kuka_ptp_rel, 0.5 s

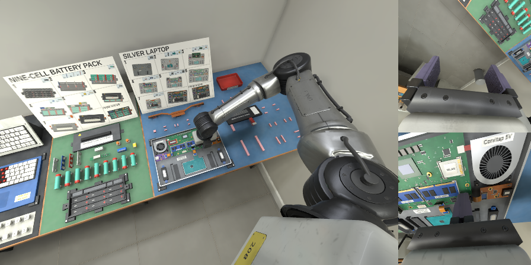R joints 73 59 -109 120 64 -66 97, 382 -280 33, 0 1 -100, -50 -87 -1, 0. L joints 125 60 -111 93 107 -98 31, 512 403 417, 0 0 -100, 0 -100 0, 94. Torso joints 383. Base. Head -48 62. Camera 203 -48 694, 31 -35 -88, -74 -67 0

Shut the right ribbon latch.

R: PTP_REL {A1 1.29, A2 -0.81, A3 1.12, A4 -0.06, A5 1.91, A6 -1.52, A7 -0.18}
R: GRIP(0.3)
L: PTP_REL {A1 0.00, A2 -0.09, A3 0.01, A4 -0.22, A5 -0.03, A6 -0.02, A7 -0.13}
